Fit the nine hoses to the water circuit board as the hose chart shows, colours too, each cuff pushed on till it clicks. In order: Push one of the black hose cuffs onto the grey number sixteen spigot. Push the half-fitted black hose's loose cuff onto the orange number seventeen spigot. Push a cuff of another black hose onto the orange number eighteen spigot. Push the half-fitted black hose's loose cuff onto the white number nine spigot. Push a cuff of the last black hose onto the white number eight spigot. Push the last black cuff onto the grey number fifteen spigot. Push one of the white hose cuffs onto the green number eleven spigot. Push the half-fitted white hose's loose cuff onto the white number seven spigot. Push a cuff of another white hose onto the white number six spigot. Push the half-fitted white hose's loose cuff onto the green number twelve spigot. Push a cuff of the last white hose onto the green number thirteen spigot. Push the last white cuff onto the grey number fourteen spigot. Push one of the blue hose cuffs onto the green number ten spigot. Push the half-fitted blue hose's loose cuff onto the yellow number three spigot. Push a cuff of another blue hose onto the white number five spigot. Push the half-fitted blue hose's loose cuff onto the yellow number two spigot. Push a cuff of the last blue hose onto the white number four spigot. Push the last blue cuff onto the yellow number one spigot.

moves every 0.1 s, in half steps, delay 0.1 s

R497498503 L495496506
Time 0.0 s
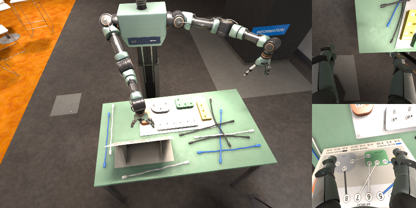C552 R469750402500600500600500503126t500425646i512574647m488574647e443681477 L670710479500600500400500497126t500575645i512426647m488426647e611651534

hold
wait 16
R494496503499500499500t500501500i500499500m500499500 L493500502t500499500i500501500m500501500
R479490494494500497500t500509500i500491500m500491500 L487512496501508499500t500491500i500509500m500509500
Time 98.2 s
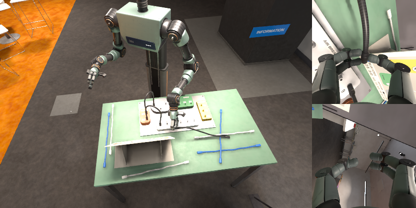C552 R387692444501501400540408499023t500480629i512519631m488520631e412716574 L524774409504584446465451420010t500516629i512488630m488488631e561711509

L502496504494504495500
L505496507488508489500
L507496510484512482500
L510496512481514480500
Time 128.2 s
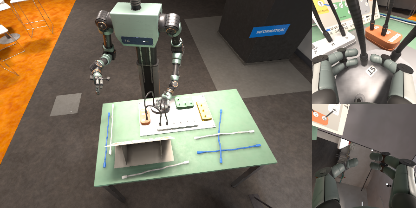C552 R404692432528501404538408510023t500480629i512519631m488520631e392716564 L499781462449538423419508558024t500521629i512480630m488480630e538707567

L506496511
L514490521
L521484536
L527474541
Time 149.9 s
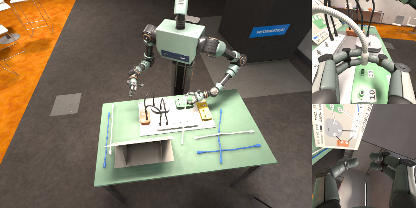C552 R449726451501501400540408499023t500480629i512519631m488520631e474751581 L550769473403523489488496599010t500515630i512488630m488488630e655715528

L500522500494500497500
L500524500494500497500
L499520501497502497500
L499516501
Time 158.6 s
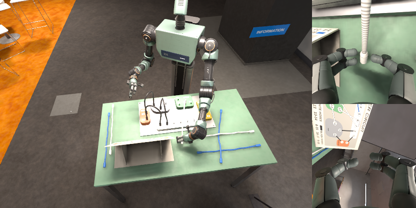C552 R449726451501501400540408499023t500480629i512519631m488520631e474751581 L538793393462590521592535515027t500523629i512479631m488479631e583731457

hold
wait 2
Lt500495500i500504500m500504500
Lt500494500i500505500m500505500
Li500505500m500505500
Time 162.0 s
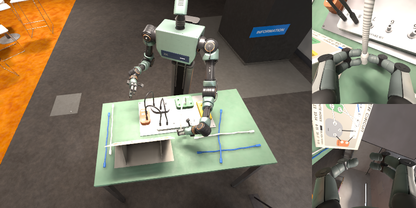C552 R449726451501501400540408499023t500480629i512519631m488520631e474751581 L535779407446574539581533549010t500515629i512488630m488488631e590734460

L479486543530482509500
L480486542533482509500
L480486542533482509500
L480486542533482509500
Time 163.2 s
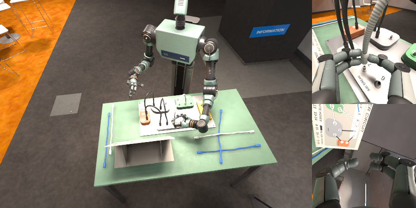C552 R449726451501501400540408499023t500480629i512519631m488520631e474751581 L524771428423537551556502583010t500515629i512488630m488488631e595743473

hold
L501498501
L501500501
L501510501
L501522501
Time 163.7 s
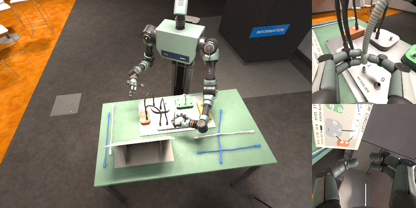C552 R449726451501501400540408499023t500480629i512519631m488520631e474751581 L524771429423537552556502583010t500515629i512488630m488488631e595743473

L501524501
L501522501499500499500
L501518501
L501516501
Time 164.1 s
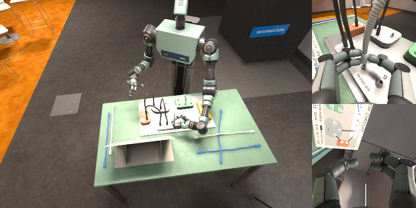C552 R449726451501501400540408499023t500480629i512519631m488520631e474751581 L524776428423537551556502583010t500515629i512488630m488488631e594743473

L501514501
L500512503
L500512503
L500514503
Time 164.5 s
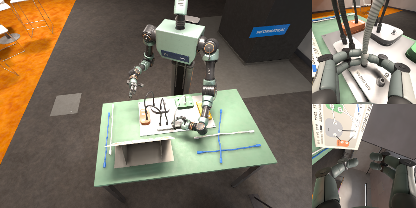C552 R449726451501501400540408499023t500480629i512519631m488520631e474751581 L524780428423537551556502583010t500515629i512488630m488488631e593743473

L501518501t500484490i500513493
L501524501
L501524501
L501526501
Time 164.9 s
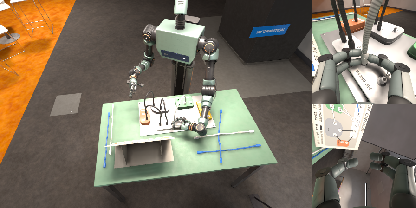C552 R449726451501501400540408499023t500480629i512519631m488520631e474750581 L524782429423537551556503583010t500515629i512488630m488488631e592742472

L501522501
hold
L501512501
L501504501
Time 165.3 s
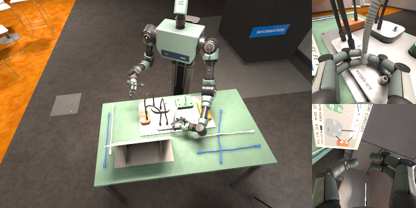C552 R449726452501501400540408500023t500480629i512519631m488520631e474750581 L524783429423537551556503583010t500515629i512488630m488488631e592742472

L501500501
L501496501
hold
L501496501
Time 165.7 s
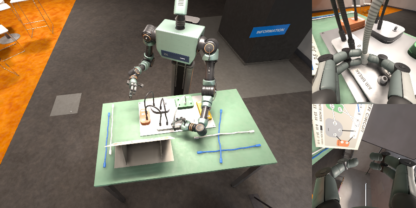C552 R449726451501501400540408499023t500480629i512519631m488520631e474751581 L524783428423538551556502583010t500515629i512488630m488488631e592743472

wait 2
Lt500486491i500511494m500512493
Lt500493495i500504497m500504496
Lt500502500i500496500m500496499
Lt500506501i500493501m500493500
Lt500506501i500493501m500492500
Lt500505501m500495501
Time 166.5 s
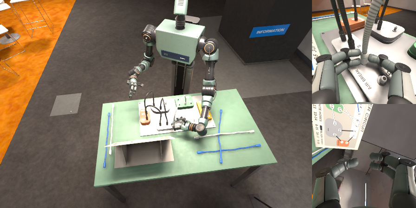C552 R449726451501501400540408499023t500480629i512519631m488520631e474751581 L524782428423537551556502583015t500517629i512485630m488485630e593742473

Lt500501500i500498500m500498500
hold
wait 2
L507496498
L517492491
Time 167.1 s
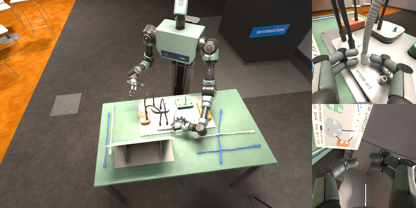C552 R449726451501501400540408499023t500480629i512519631m488520631e474751581 L524782428423537551556502583023t500521630i512480631m488481631e593742472

L530486482
L543480474
L545476468492504500500
L538476470478512504500
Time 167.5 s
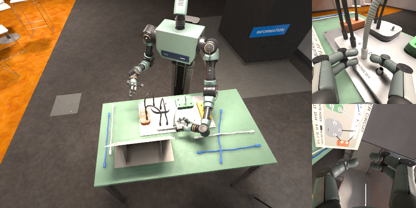C552 R449726451501501400540408499023t500480629i512519631m488520631e474751581 L529780425423537551556502583023t500521630i512480631m488481631e595741470

L527480479470518505500
L522482482468520506500
L521488486465520506500
L521492486465520506500
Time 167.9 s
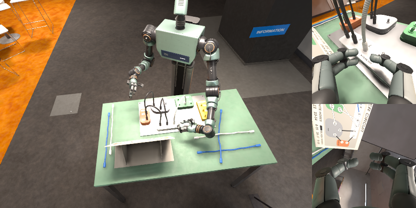C552 R449726451501501400540408499023t500480629i512519631m488520631e474751581 L536776419427544552564518575023t500521630i512480631m488481631e598738465

L521496489466520507500
L521498489466522507500
L521502492466522507500
L521502492468522508500
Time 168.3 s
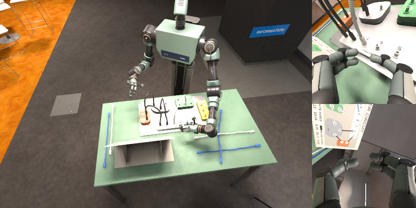C552 R449726451501501400540408499023t500480629i512519631m488520631e474751581 L540776416432553550572538558023t500521630i512480631m488481631e599736464

L522506493468524508500
L521508495469524507500
L521508495468524506500
L520510496469522507500
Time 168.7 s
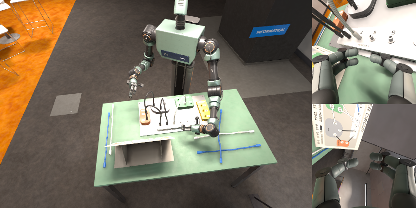C552 R449726451501501400540408499023t500480629i512519631m488520631e474751581 L545778414437561548577553535023t500521630i512480631m488481631e601736464

L520510496468524508500
L521512498469524507500
L521510495469524507500
L521510495469524507500
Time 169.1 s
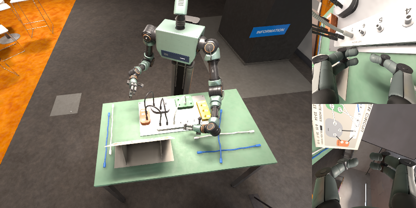C552 R449726451501501400540408499023t500480629i512519631m488520631e474751581 L549780413441568544578562509023t500521630i512480631m488481631e603736465

L518510495469526507500
L518508495470526505500
L518508495470526505500
L518508495470526505500
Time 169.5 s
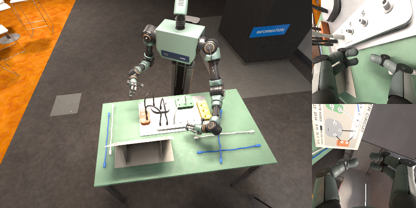C552 R449726451501501400540408499023t500480629i512519631m488520631e474751581 L553783411445574539574565481023t500521630i512480631m488481631e605736466

L518508495469526504500
L518506492469528504500
L518504492472526504500
L518502492472526504500
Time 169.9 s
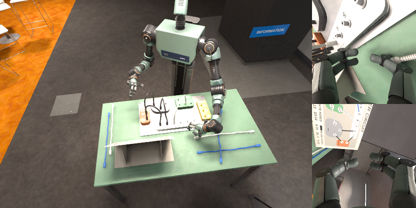C552 R449726451501501400540408499023t500480629i512519631m488520631e474751581 L557785410449580532565560454023t500521630i512480631m488481631e608737468

L517502491472528504500
L515500489470528503500
L517498491472528501500
L517498491472528501500
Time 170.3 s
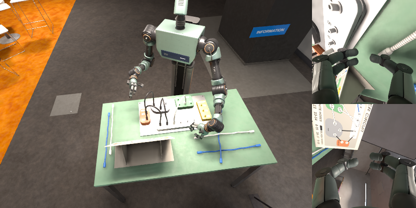C552 R449726451501501400540408499023t500480629i512519631m488520631e474751581 L560786407452584526553551432023t500521630i512480631m488481631e610737469

L517498488472528501500
L515496489473528502500
L517494488472530501500
L515494489472528501500
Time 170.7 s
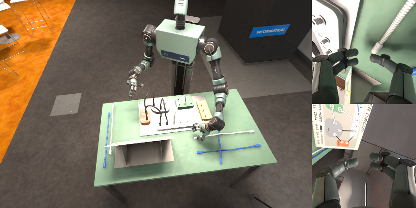C552 R449726451501501400540408499023t500480629i512519631m488520631e474751581 L564786404456588518536536414023t500521630i512480631m488481631e613737470

L514494488475526501500
L512494490476524502500
L510494493480520501500
L508496497484516499500
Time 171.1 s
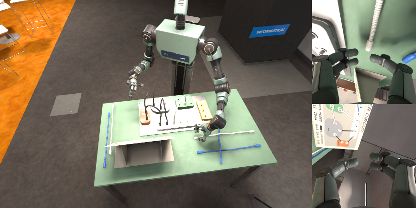C552 R449726451501501400540408499023t500480629i512519631m488520631e474751581 L567785401458590510518519404023t500521630i512480631m488481631e617736471

L506496497490510499500
hold
L500496500499502501500
hold
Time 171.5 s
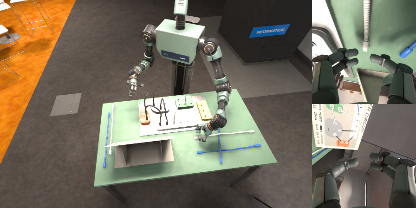C552 R449726451501501400540408499023t500480629i512519631m488520631e474751581 L568785400458591506511511401023t500521630i512480631m488481631e618736472

L500498503500500500500
L499506504t500502500i500498500m500498500
L496518504
L493528502499498499500
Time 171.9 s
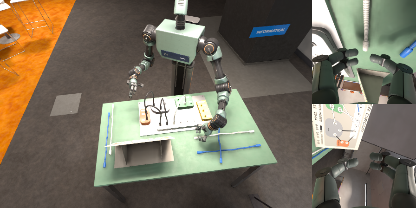C552 R449726451501501400540408499023t500480629i512519631m488520631e474751581 L568785400458591506510511401023t500521630i512480631m488480631e618736472

L492536503
L493536502499498499500
L494530503499498499500
L496520502
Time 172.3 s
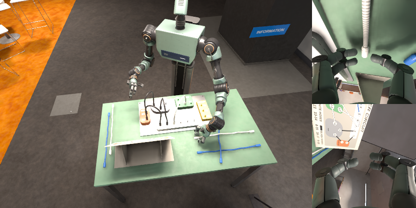C552 R449726451501501400540408499023t500480629i512519631m488520631e474751581 L567792401459591506511511401027t500523630i512479631m488479631e615738473

L497516503
L499510501
L500502503
hold
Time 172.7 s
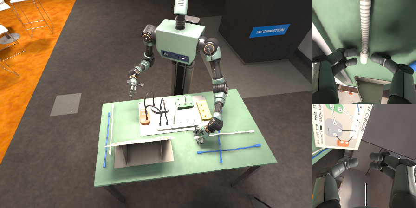C552 R449726451501501400540408499023t500480629i512519631m488520631e474751581 L566796400459591505512510401027t500523630i512479630m488479631e613739474

hold
hold
Lt500494500i500505500m500505500
hold
Lm500505500
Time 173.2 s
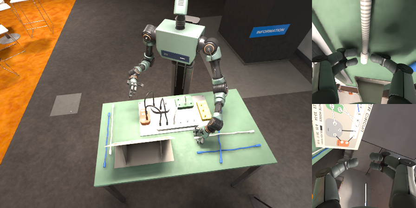C552 R449726451501501400540408499023t500480629i512519631m488520631e474751581 L566796401459591505512510401022t500520630i512480630m488481631e614739474

Lt500497500i500505500m500505500
Lt500498500m500505500
Lt500498500i500504501m500505500
Lt500502500i500499501m500505500
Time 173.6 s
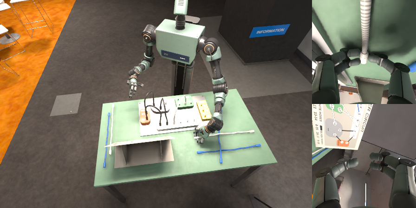C552 R449726451501501400540408499023t500480629i512519631m488520631e474751581 L566796401459591505512510401013t500516630i512485630m488486631e614739474

Lt500498498i500502499m500502499
Lt500492495i500506497m500506496
Lt500486491i500511494m500510493
L500494500t500485491i500511494m500512493
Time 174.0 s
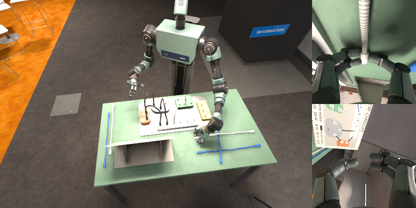C552 R449726451501501400540408499023t500480629i512519631m488520631e474751581 L566796401459591505512510401011t500516629i512486630m488488631e614739474

L501486501t500486492i500511495
L504470501t500489495i500508497m500510495
L506456503
L507450501t500490494
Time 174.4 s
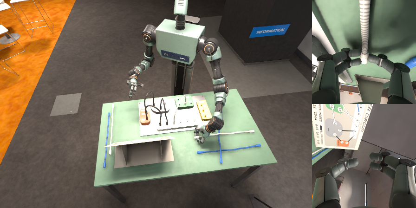C552 R449726451501501400540408499023t500480629i512519631m488520631e474751581 L567792400459591504512510401011t500515629i512487630m488488631e615739474

L507454501i500508496m500510494
L504466501
L501482501
hold
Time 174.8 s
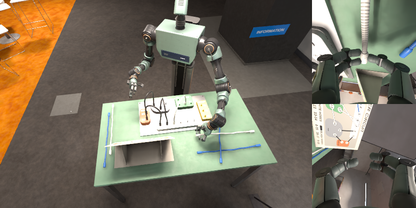C552 R449726451501501400540408499023t500480629i512519631m488520631e474751581 L568785400459591504512510401011t500515629i512487630m488487631e618736473

hold
hold
L497496506507496498500
L495492512514490497500
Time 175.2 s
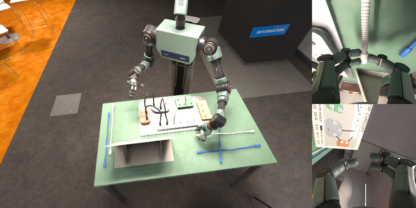C552 R449726451501501400540408499023t500480629i512519631m488520631e474751581 L568785400459591505512511401011t500515629i512487630m488487631e618736473

L492490517518484495500
L489490520520480496500
L488492525524476498500
L488492527525472499500
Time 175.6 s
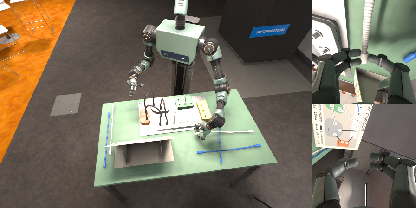C552 R449726451501501400540408499023t500480629i512519631m488520631e474751581 L566783404460591512524523406011t500515629i512487630m488487631e616736471

L487492529527470500500
L486492530527472500500
L486492530527472500500
L486492530526472502500
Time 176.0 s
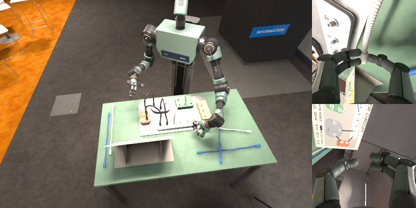C552 R449726451501501400540408499023t500480629i512519631m488520631e474751581 L563782409457588521542540418011t500515629i512487630m488487631e616737472

L487490529526470502500
L486490527524472500500
L484488526525472499500
L484490526527472498500
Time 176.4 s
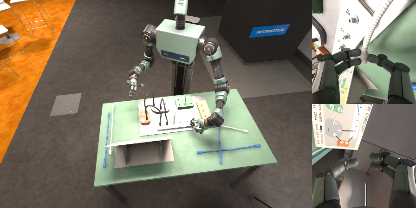C552 R449726451501501400540408499023t500480629i512519631m488520631e474751581 L560780415452584527557553437011t500515629i512487630m488487631e617738473

L485488525527472498500
L484488523528472496500
L484486520527472495500
L482486516527472492500
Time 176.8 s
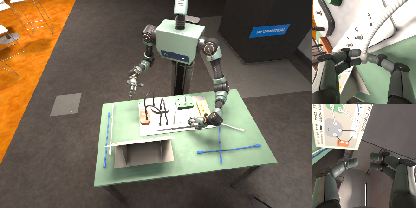C552 R449726451501501400540408499023t500480629i512519631m488520631e474751581 L557778420448579533569561461011t500515629i512487630m488487631e617738475

L481486515525474491500
L481486512526474489500
L481486509526474486500
L480486506526474486500
